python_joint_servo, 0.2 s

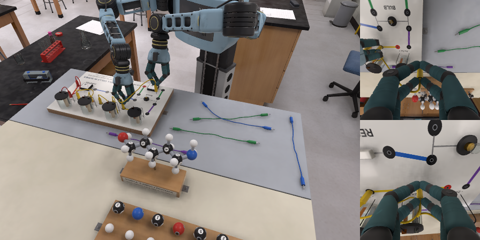R joints 84 44 -103 108 69 -61 -42, 485 -113 912, 25 17 -95, -40 92 5, 0, tips 19 -5 130, 19 5 130, -19 9 129, -19 -8 129. L joints 114 20 -107 116 -89 81 -153, 407 36 1048, 29 12 -95, -40 92 0, 0, tips 19 5 130, 19 -6 131, -19 -9 130, -19 8 130. Torso joints 747. Base. Camera 935 601 1585, -55 -45 -70, -65 76 2
right.servo_j([1.466, 0.762, -1.802, 1.887, 1.208, -1.057, -0.740])
right.gripper.move(0.000)
right.move_thumb(0.019, -0.005, 0.130)
right.move_index(0.019, 0.005, 0.130)
right.move_middle(-0.019, 0.009, 0.129)
right.move_ring(-0.019, -0.008, 0.129)
left.servo_j([1.990, 0.345, -1.865, 2.022, -1.560, 1.417, -2.662])
left.gripper.move(0.000)
left.move_thumb(0.019, 0.005, 0.130)
left.move_index(0.019, -0.006, 0.131)
left.move_middle(-0.019, -0.009, 0.130)
left.move_ring(-0.019, 0.008, 0.130)
torso.move(0.747)
base.move(0.000, 0.000, 0.000)

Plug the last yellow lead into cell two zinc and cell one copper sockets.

right.servo_j([1.467, 0.756, -1.801, 1.880, 1.226, -1.069, -0.749])
right.move_thumb(0.019, -0.010, 0.130)
right.move_index(0.019, 0.007, 0.129)
right.move_middle(-0.019, 0.010, 0.129)
right.move_ring(-0.019, -0.010, 0.130)
left.servo_j([1.991, 0.345, -1.863, 2.020, -1.558, 1.418, -2.665])
left.move_thumb(0.019, -0.007, 0.125)
left.move_index(0.019, 0.013, 0.121)
left.move_middle(-0.019, 0.009, 0.122)
left.move_ring(-0.019, -0.009, 0.121)
